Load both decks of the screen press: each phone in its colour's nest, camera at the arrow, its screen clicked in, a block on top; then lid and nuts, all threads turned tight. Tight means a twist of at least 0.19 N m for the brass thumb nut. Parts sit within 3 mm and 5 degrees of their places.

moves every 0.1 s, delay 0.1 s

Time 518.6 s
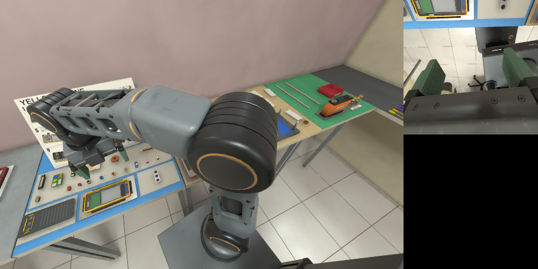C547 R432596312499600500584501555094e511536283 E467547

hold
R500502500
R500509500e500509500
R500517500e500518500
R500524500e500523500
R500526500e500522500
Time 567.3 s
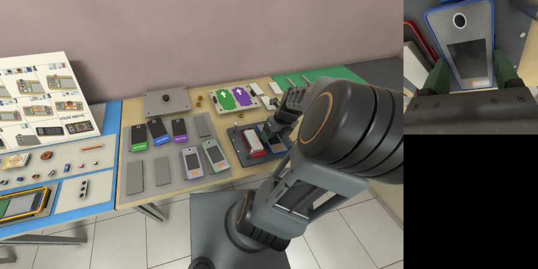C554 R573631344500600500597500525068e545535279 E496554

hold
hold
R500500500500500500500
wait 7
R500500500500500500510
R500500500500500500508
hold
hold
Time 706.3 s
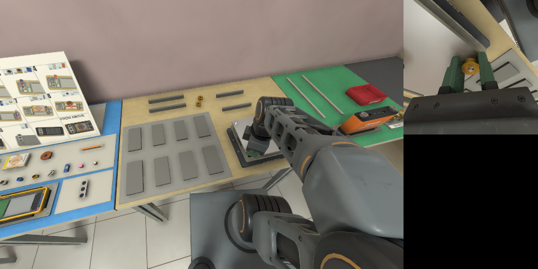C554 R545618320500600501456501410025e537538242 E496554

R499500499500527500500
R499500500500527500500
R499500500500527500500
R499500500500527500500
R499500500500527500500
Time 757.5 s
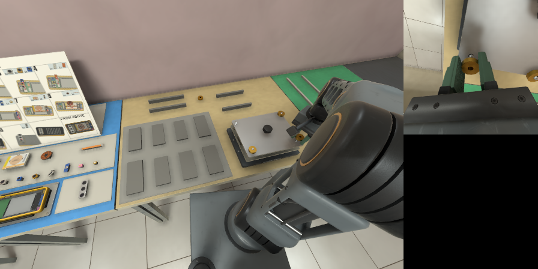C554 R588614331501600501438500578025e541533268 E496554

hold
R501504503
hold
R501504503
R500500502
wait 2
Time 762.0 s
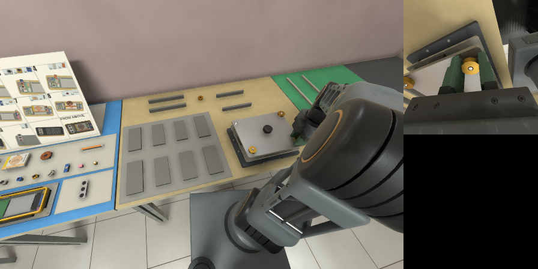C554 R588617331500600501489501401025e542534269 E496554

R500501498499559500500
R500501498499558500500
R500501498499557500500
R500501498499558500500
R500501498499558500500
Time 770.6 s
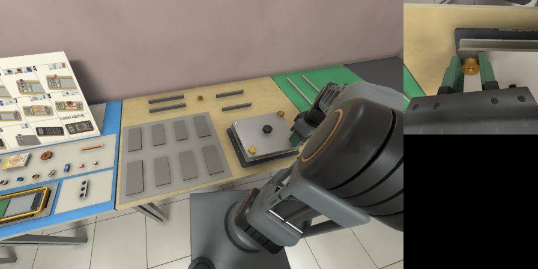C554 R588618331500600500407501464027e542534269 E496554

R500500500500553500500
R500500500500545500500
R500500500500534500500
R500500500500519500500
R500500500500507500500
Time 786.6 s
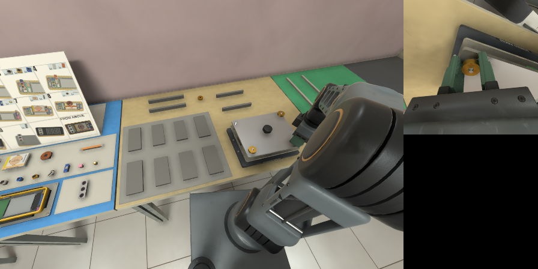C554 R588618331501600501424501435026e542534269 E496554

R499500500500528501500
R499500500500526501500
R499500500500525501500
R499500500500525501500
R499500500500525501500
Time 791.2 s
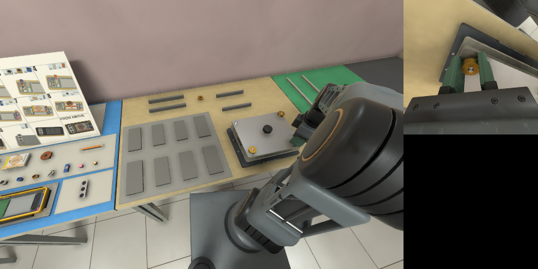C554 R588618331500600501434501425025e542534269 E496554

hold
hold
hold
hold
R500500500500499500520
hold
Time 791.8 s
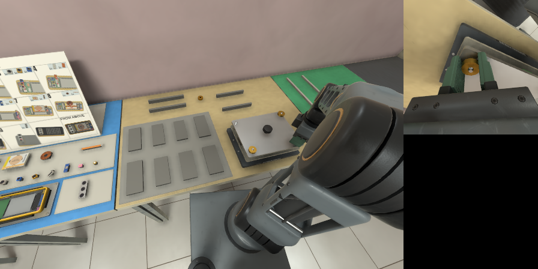C554 R588618331500600501437501422025e542534270 E496554

hold
hold
hold
hold
R500498500
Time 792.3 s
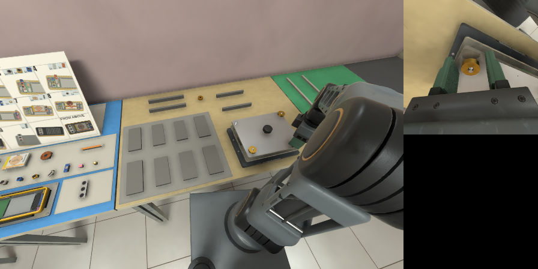C554 R588618331500600501438501422045e542534270 E496554

R500491500
R499483501500499500500
R494473505500497500500
R486469512500493500500
R473476522500486500500
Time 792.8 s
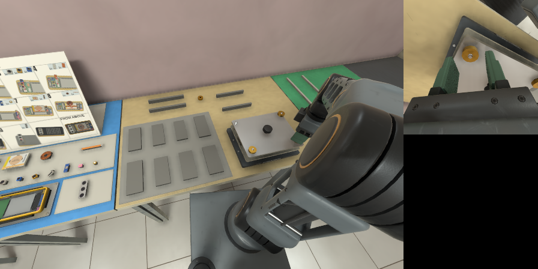C554 R586610333500600501440501420045e540533268 E496554

R463487531500479500500
R458498535500473500500
R457505536500469501500
R457509536500466501500
R458511535500464500500
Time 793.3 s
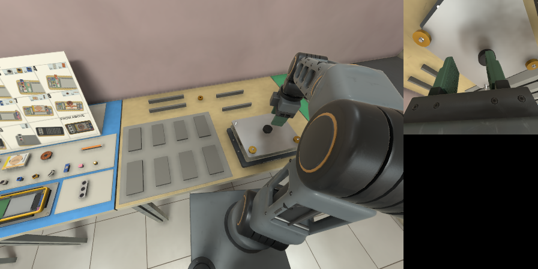C554 R567606349500600501479501402045e541534270 E496554

R457512535500461500500
R458512536500460501500
R457512536500458501500
R457512536501458501500
R457512535501458501500
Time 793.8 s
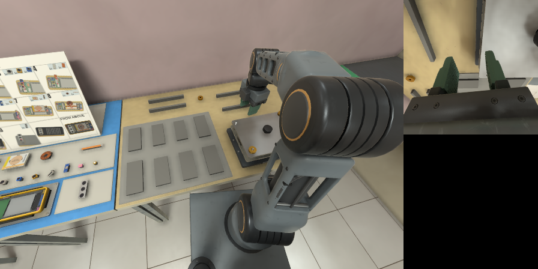C554 R544612367500600500548500412045e541536285 E496554

R458512535500458500500
R458513536500458500500
R458513536501460501500
R458512535501463501500
R457513536500465500500
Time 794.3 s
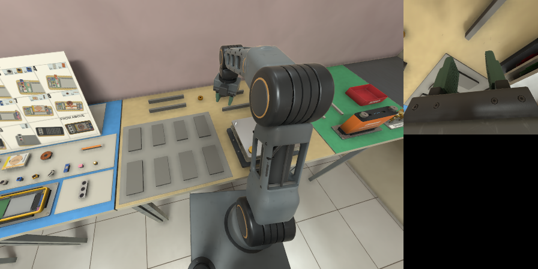C554 R523617385500600501594500466045e535542303 E496554

R457514536500467500500
R460514535500471501500
R463513532501476501500
R469513527501482500500
R479512518501488500500
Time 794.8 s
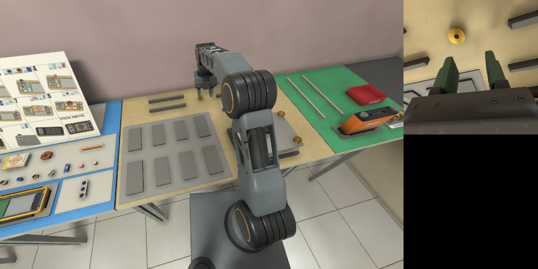C554 R502623402500600501599500517045e525557320 E496554

R487510511500493500500
R494505505
R498502502
hold
hold
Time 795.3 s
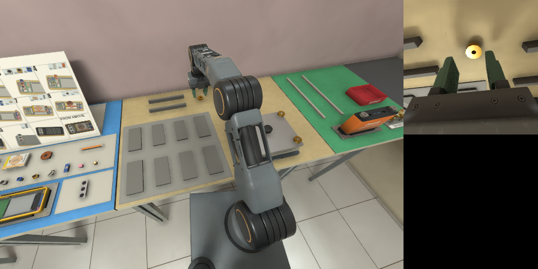C554 R497626406500600501597500526045e521564326 E496554

R502504502501501501500
R503509503
R503515503
R501517502500501500500
R501515501
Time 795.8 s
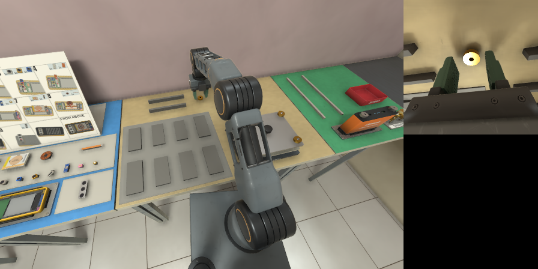C554 R498631407499600501597500525045e522565327 E496554

R501511500
R500506500
R500502500
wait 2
R500500500500500500475
hold
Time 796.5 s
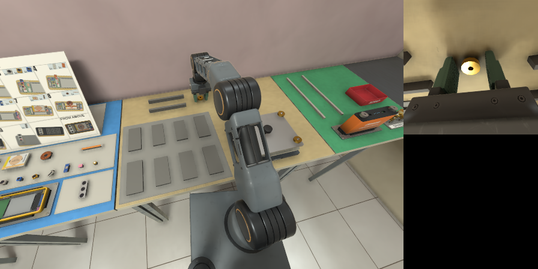C554 R498635407499600501597500524045e522566328 E496554

hold
hold
hold
hold
hold
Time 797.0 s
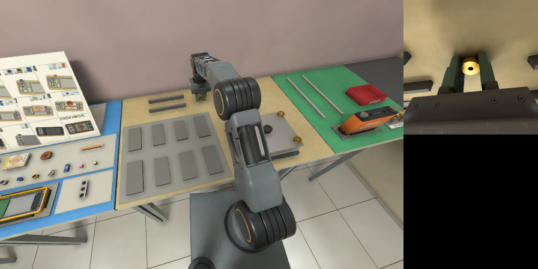C554 R498635407499600501597500524026e522566328 E496554

hold
R501496498500498500500
R504490495500496500500
R509483487500488500500
R515479477500477500500
R519478469499466500500
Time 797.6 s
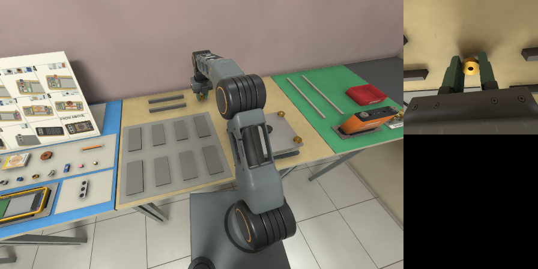C554 R500630403499600502593500536026e523562325 E496554

R521480467499459500500
R521482467499454500500
R521483468500452500500
R520485470500451500500
R519487471499451499500
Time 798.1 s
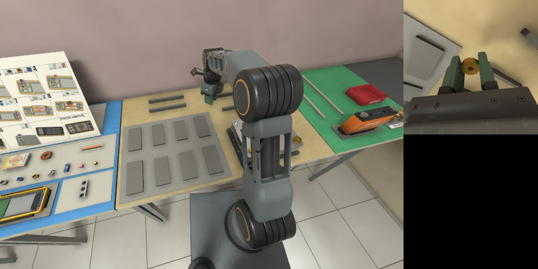C554 R511621387499600501542500591026e529547310 E496554

R518487472499452499500
R517487473500452500500
R518487472500451500500
R518487471500451500500
R519487470500451500500
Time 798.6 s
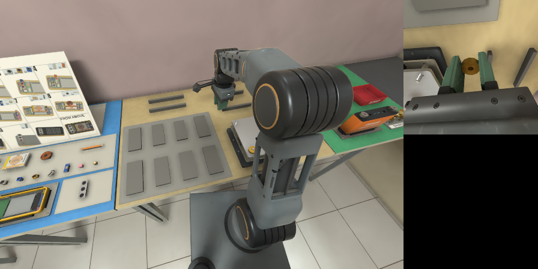C554 R520614372500600501457499590026e534539295 E496554

R521486468500451500500
R521487467500454500500
R521488467500459500500
R518491472500467500500
R514496479500478500500
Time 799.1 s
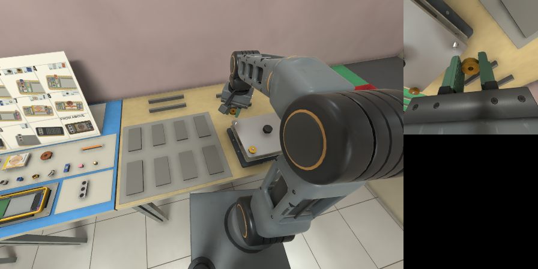C554 R531608356499600501405499532026e539534277 E496554

R508500488500488500500
R503500495
hold
R500500500
hold
R500503500499500499500
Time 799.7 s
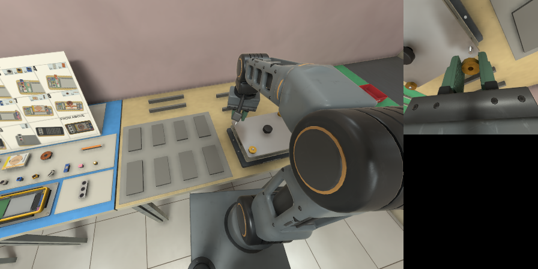C554 R534608351499600501402499517026e540534270 E496554

R500509500
R500513500
R500514500
R500511500
R500510500
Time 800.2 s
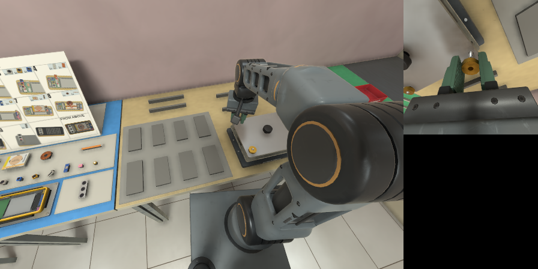C554 R534612351500600500402500517026e539534272 E496554

R500506500
hold
hold
hold
R500502500
R500504500
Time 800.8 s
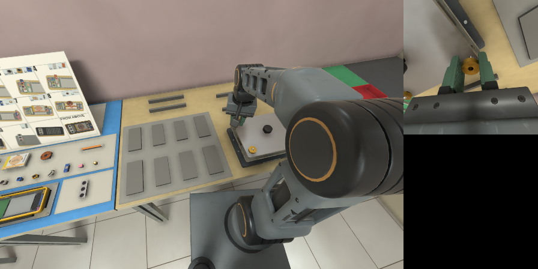C554 R534615351500600500402500518026e539534273 E496554

R500506500
R500505500500502500500
R500503500500512500500
R500501500500526500500
R500501500500541500500
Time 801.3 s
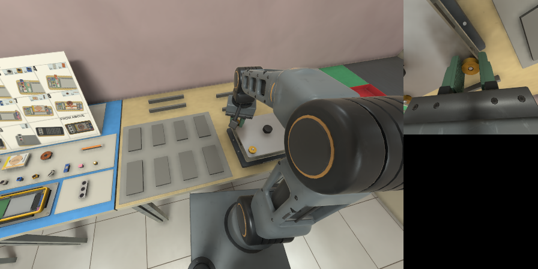C554 R534617351500600500403500524026e539534274 E496554

R500501500500552500500
R500501500500557500500
R500501500500558500500
R500501500500559500500
R500501500500559499500
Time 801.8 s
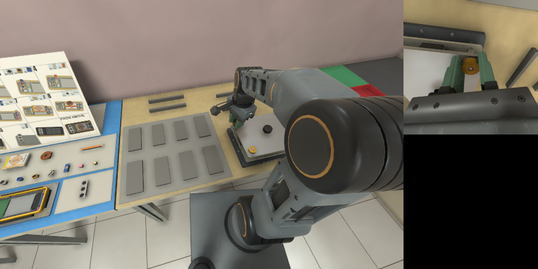C554 R534617351500600501456499590025e539534274 E496554

R500501500500559499500
R500501500500558500500
R500501500500558500500
R500501500500558500500
R500501500500558500500
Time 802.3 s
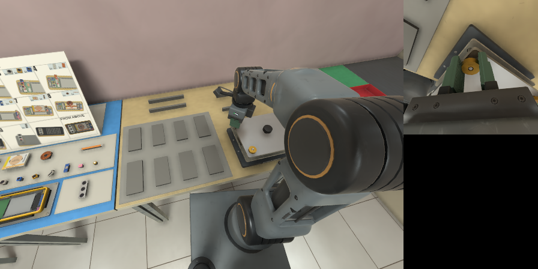C554 R534617351500600501556500583025e539534274 E496554

R500501500500558500500
R500501500500559500500
R500501500500559499500
R500501500500558499500
R500501500500557500500
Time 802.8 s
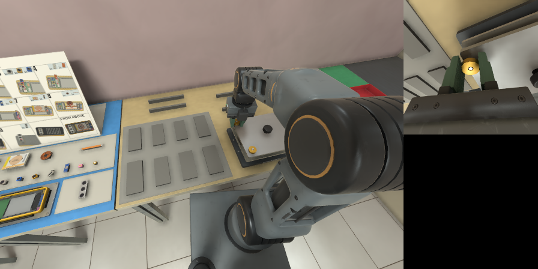C554 R534617351500600501600500494025e539534274 E496554

R500501500500558500500
R500501500500558500500
R500501500500558500500
R500501500500558500500
R500501500500558500500
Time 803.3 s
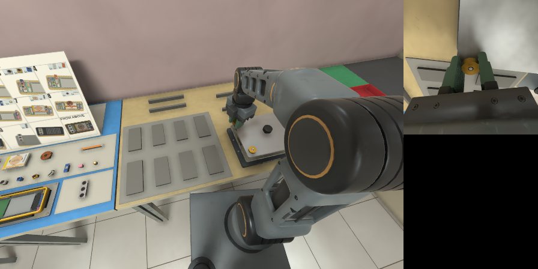C554 R534617351500600501546501411025e539534274 E496554

R500501500500558500500
R500501500500558500500
R500501500500558500500
R500501500500558500500
R500501500500556500500
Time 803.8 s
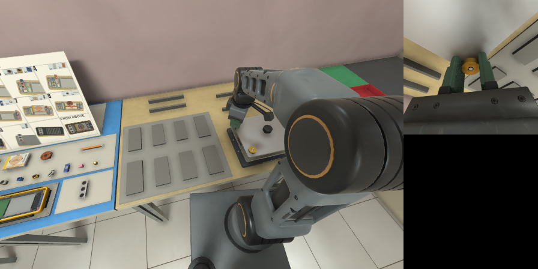C554 R534617351500600501447500415025e539534274 E496554

R500501500500548500500
R500501500500536500500
R500501500500521500500
hold
hold
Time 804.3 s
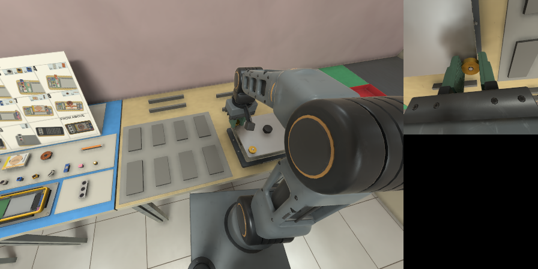C554 R534617351500600501404500473025e539534274 E496554

hold
R500501500499499500510
R501500500499497500500
R501500500500494499500
R501500500500489499500
R500500500500480500500
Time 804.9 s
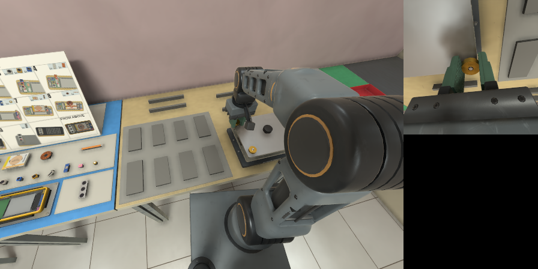C554 R534617351500600500405500470026e539534274 E496554

R500500500500471501500
R500500500500459500500
R500500500500449500500
R500500500500444500500
R500500500500443501500
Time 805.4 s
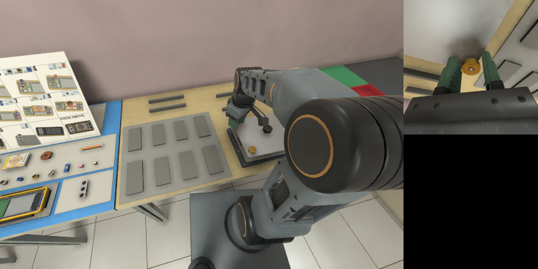C554 R534617351500600500438500422035e539534274 E496554

R500500500500443501500
R500500500500442500500
R500500500500443500500
R500500500500443500500
R500500500500443500500
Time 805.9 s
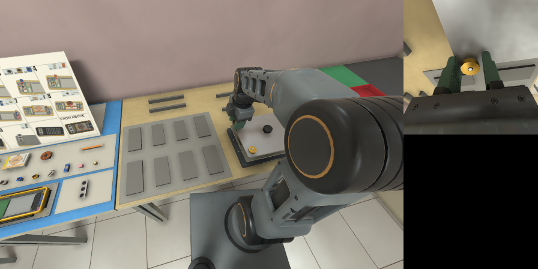C554 R534617351500600501534500406035e539534274 E496554

R500500500500443500500
R500500500500443500500
R500500501499442501500
R500500500499442500500
R500500500500443500500
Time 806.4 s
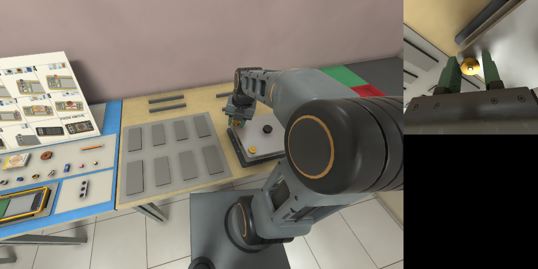C554 R534617351500600500598500481035e539534274 E496554

R500500500500443500500
R500500500500442501500
R500500500500443501500
R500500500500443500500
R500500500500442500500
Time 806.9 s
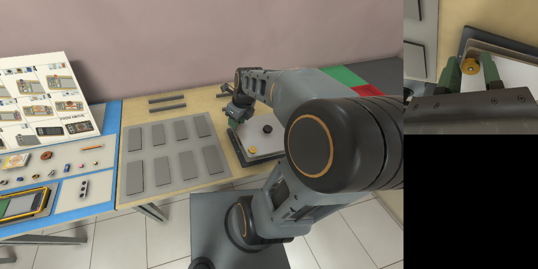C554 R534617351500600500568500574035e539534274 E496554

R500500500500443500500
R501500500500443500500
R500500500500443500500
R500500500500443500500
R500499500500443501500
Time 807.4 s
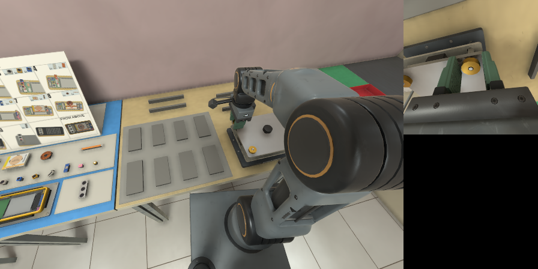C554 R534617351500600500471500596035e539534274 E496554

R500499500500442501500
R500500500500444500500
R500500500500453500500
R500500500500464500500
R500500500500480500500
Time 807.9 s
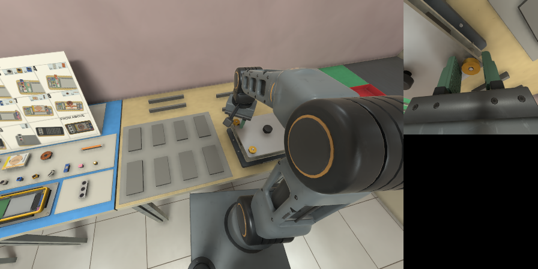C554 R534617351500600500405500531035e539534274 E496554

R500500500500493500500
hold
hold
R500500500500500500485
hold
hold
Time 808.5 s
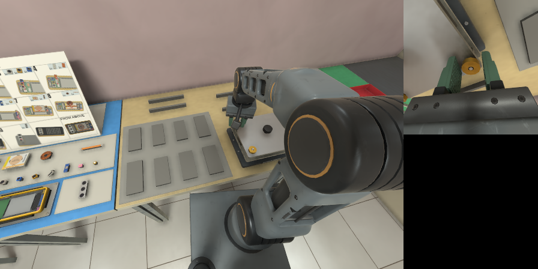C554 R534617351500600500401500513035e539534274 E496554

hold
hold
hold
R500500500500502500500
R500500500500512500500
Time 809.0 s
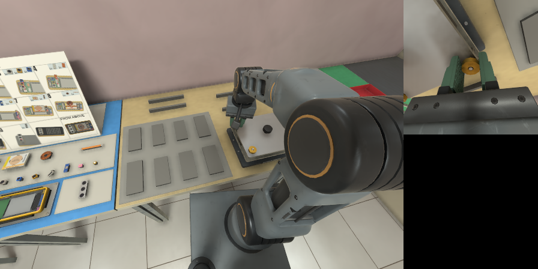C554 R534617351500600500401500514027e539534274 E496554

R500500500500525500500
R500500500500538500500
R500500500500549500500
R501500500500553500500
R501500500500554500500
